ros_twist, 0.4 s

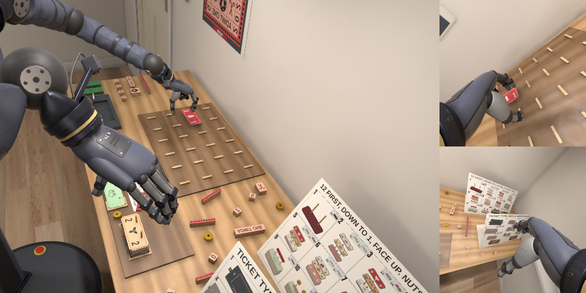R 572 -214 466, 0 0 -100, 100 0 0, 96, tips 15 -12 123, 21 106 124, 4 106 125, -13 107 122, -28 104 102. L 458 541 125, 3 0 -100, -82 -57 -2, 60, tips 15 -9 124, 24 -84 125, 6 -84 125, -10 -40 66, -21 -39 59. Base. Camera 730 -554 882, -8 77 -64, 98 18 10

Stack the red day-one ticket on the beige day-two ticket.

right_twist: {linear: {x: 0.000, y: 0.000, z: 0.000}, angular: {x: 0.00, y: 0.00, z: 0.00}}
right_gripper: {position: 0.096}
right_thumb: {thumb_x: 0.000, thumb_y: 0.000, thumb_z: 0.000}
right_index: {index_x: 0.000, index_y: 0.000, index_z: 0.000}
right_middle: {middle_x: 0.000, middle_y: 0.000, middle_z: 0.000}
right_ring: {ring_x: 0.000, ring_y: 0.000, ring_z: 0.000}
right_little: {little_x: 0.000, little_y: 0.000, little_z: 0.000}
left_twist: {linear: {x: 0.005, y: 0.223, z: -0.013}, angular: {x: 0.01, y: 0.00, z: 0.00}}
left_gripper: {position: 0.060}
left_thumb: {thumb_x: 0.000, thumb_y: 0.000, thumb_z: 0.000}
left_index: {index_x: 0.000, index_y: 0.000, index_z: 0.000}
left_middle: {middle_x: 0.000, middle_y: 0.000, middle_z: 0.000}
left_ring: {ring_x: 0.000, ring_y: 0.000, ring_z: 0.000}
left_little: {little_x: 0.000, little_y: 0.000, little_z: 0.000}
cmd_vel: {linear: {x: 0.000, y: 0.000}, angular: {z: 0.000}}
